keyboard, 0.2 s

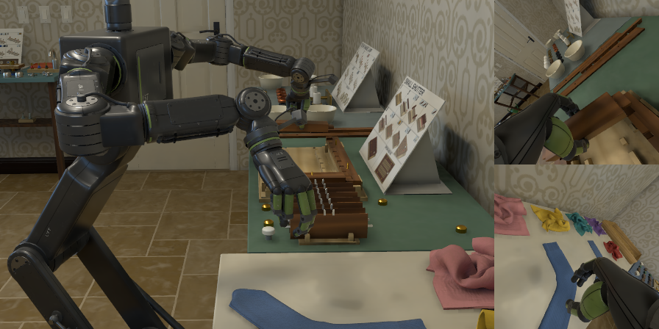R 74 432 1016, 0 100 0, 57 0 -82, 32, tips 15 24 124, 24 70 125, 6 70 125, -10 40 67, -21 39 59. L 175 493 2024, -5 100 -1, -1 -1 -100, 44, tips 15 -17 124, 24 -76 125, 7 -76 126, -10 -43 56, -22 -41 51. Base. Camera 588, -1 30 95, 100 2 0

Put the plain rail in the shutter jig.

L> f13 w1 x15
